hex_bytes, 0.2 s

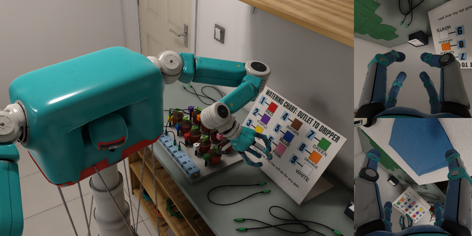R 5 756 320, 62 76 19, -42 12 90, 126, tips 0 -73 123, 72 0 123, 0 72 123, -72 0 123. L 273 717 778, 75 65 -13, -36 57 74, 40, tips 0 27 123, 27 0 123, 0 -27 123, -27 0 123. Base. Camera 1003, 0 59 81, 100 0 0

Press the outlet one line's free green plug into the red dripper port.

7FB7F5801800800800000800800800800800800800800800800800800804805800800800800AEB8008008008008008008008008008008008007577D18A5
